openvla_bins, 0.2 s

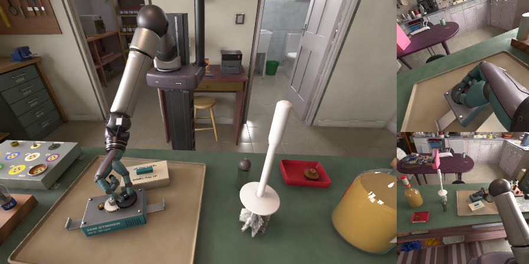R -211 179 528, 59 80 -5, -65 44 -62, 5, tips 16 32 124, 16 59 126, 6 45 63, -10 43 56, -22 42 51. Base. Camera 536, -2 -82 -57

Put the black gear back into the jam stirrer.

128 124 125 128 128 128 32 128 122 128 128 134 128 128 128 129 128 128 129 128 128 128 128 128 128
